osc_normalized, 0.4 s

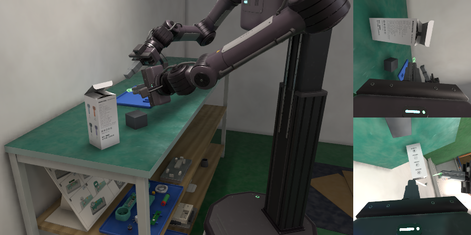R 571 -14 203, 68 51 -53, -54 83 11, 0. L 555 116 184, 52 -78 -34, 19 -28 94, 0. Base. Camera 635 1063 473, -20 -91 -38, -98 21 0

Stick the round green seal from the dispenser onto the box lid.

[0.338, 0.337, 0.332, 0.273, 0.087, 0.010, 0.64, 0.274, 0.340, 0.156, -0.082, -0.062, 0.011, 1.00, 0.000, 0.000, 0.000]
